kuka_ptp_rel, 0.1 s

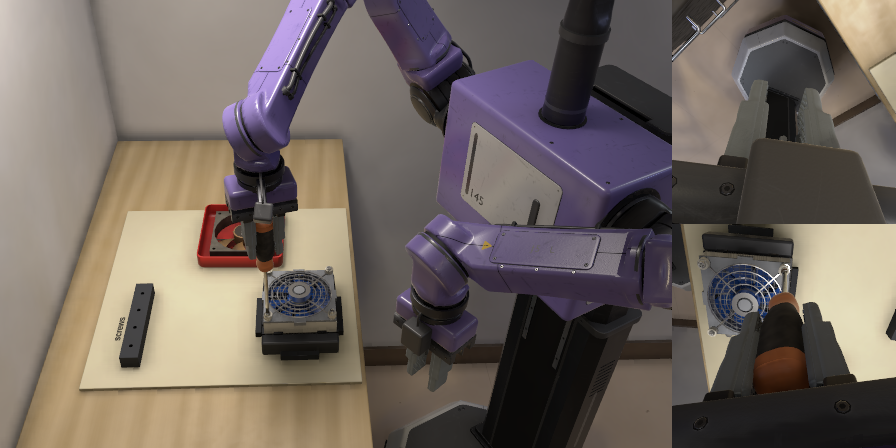R joints 154 13 29 103 -6 -73 157, 473 -131 227, 0 0 -100, 98 -19 0, 30. L joints 149 42 44 130 -35 -79 99, 370 155 184, 0 0 -100, 24 -97 0, 26. Torso joints 759. Camera 793 625 948, -39 -66 -64, -87 49 2

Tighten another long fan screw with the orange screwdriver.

R: PTP_REL {A1 -0.14, A2 1.14, A3 0.85, A4 0.15, A5 -1.12, A6 -0.74, A7 -4.70}
R: GRIP(20.2)
L: PTP_REL {A1 0.08, A2 -0.04, A3 0.05, A4 0.12, A5 0.02, A6 0.03, A7 0.12}
